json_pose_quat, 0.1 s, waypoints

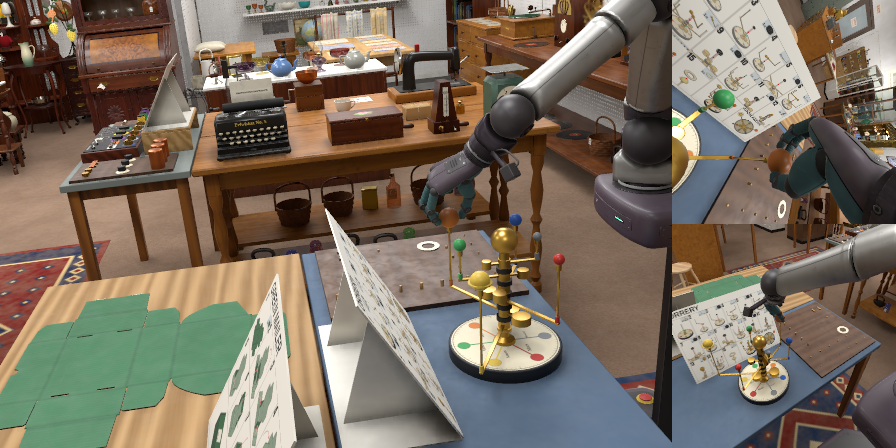R 535 174 243, -4 -40 -91, 100 -1 -4, 32, tips 15 22 124, 24 69 125, 6 68 125, -10 43 56, -22 42 51. Base. Camera 773 1422 736, -1 -93 -36, -99 5 -9
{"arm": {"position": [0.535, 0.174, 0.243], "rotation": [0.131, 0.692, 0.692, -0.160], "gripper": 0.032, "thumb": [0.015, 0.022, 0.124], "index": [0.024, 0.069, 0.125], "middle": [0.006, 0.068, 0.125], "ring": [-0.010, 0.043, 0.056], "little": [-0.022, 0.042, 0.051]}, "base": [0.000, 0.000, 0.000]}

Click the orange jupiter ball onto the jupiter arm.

{"arm": {"position": [0.535, 0.174, 0.241], "rotation": [0.132, 0.693, 0.692, -0.156], "gripper": 0.018, "thumb": [0.016, 0.030, 0.123], "index": [0.023, 0.064, 0.124], "middle": [0.006, 0.066, 0.124], "little": [-0.021, 0.041, 0.052]}}
